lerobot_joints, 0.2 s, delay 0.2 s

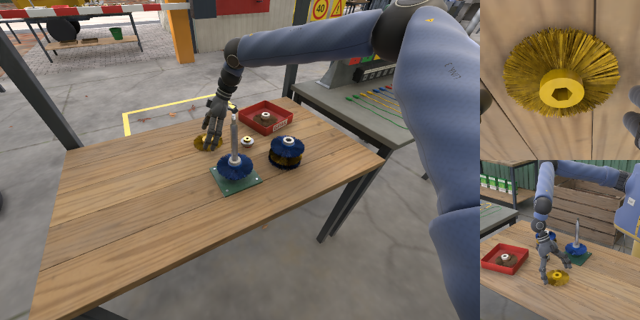R joints 107 17 -113 83 -51 35 -26, 837 112 42, -15 43 -89, -97 -23 6, 140, tips 0 -82 176, 15 81 178, -15 80 178. Torso joints 463. Camera 140 -6 535, 73 -3 -68, -4 -100 0
{"j1.pos": 106.8, "j2.pos": 16.9, "j3.pos": -112.9, "j4.pos": 83.3, "j5.pos": -50.6, "j6.pos": 34.9, "j7.pos": -26.4, "grip.pos": 92, "thumb_x.pos": 0.0, "thumb_y.pos": -82.3, "thumb_z.pos": 176.5, "index_x.pos": 15.2, "index_y.pos": 80.8, "index_z.pos": 178.2, "middle_x.pos": -15.2, "middle_y.pos": 80.3, "middle_z.pos": 178.2, "t1.pos": 463.4}

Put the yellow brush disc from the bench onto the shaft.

{"j1.pos": 105.9, "j2.pos": 16.8, "j3.pos": -113.9, "j4.pos": 83.6, "j5.pos": -49.0, "j6.pos": 33.5, "j7.pos": -26.3, "grip.pos": 87, "thumb_x.pos": 0.0, "thumb_y.pos": -78.3, "thumb_z.pos": 177.0, "index_x.pos": 15.2, "index_y.pos": 77.8, "index_z.pos": 178.7, "middle_x.pos": -15.2, "middle_y.pos": 77.3, "middle_z.pos": 178.7, "t1.pos": 464.3}
